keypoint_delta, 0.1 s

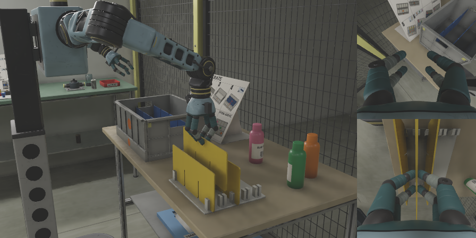R 64 354 1026, 1 100 0, 90 0 43, 0, tips 19 -6 130, 19 7 130, -19 7 130, -19 -6 130. L -278 251 1855, 73 64 -25, -32 0 -95, 40, tips 19 28 131, 19 -28 131, -19 -28 131, -19 28 131. Base. Camera 525, -1 27 96, 100 2 0

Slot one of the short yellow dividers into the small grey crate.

R498432510493501500502501503t500520488i500469479m500469479r500531479 L500500500498500496501500504t500501500i500500500m500500500r500501500 B500500500
